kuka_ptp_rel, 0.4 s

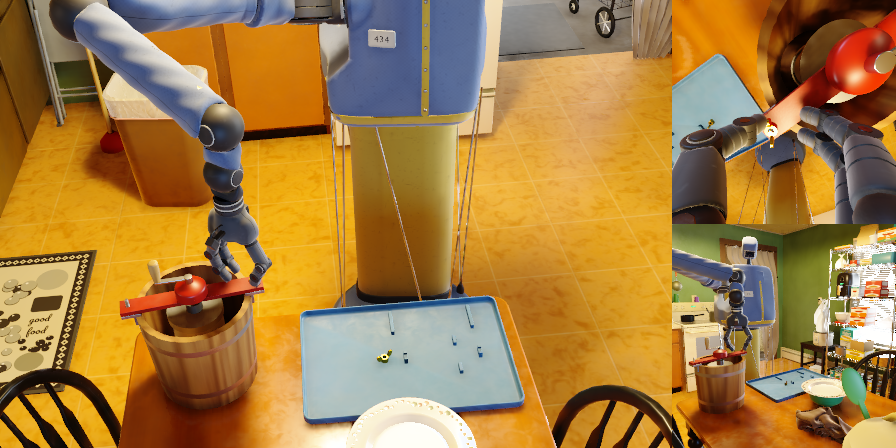R joints 114 52 -122 114 -72 8 -94, 692 -350 278, 0 1 -100, -45 -89 -1, 40, tips 0 -33 177, 15 29 178, -15 29 178. Torso joints 783. Base. Camera 1951 -15 1436, -77 -8 -63, -6 100 -5

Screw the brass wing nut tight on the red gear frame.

PTP_REL {A1 0.08, A2 -2.04, A3 -0.15, A4 1.49, A5 0.96, A6 -0.08, A7 3.37}
GRIP(38.2)
SET_thumb({thumb_x 0.0, thumb_y 1.1, thumb_z -0.6})
SET_base({forward 0.0, left 0.0, turn_left 0.01})
